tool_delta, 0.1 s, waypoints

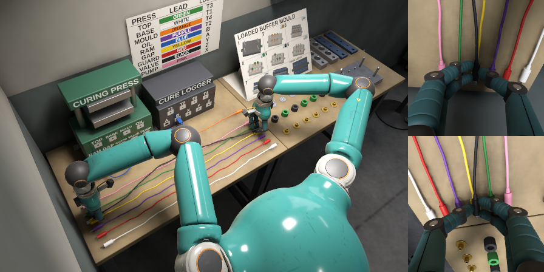R 265 991 842, 1 100 0, -43 1 90, 7, tips 0 -12 145, 12 12 147, -12 12 146. L -305 992 451, 0 100 -3, 61 -2 -79, 6, tips 0 12 146, 12 -12 147, -12 -12 147. Base. Camera 1025, 4 78 62, 100 -5 0

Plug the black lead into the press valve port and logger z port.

R497501503500500498493t500510495i500491497m500492497 L496500502499500501494t500489495i500510496m500510496 B500500500
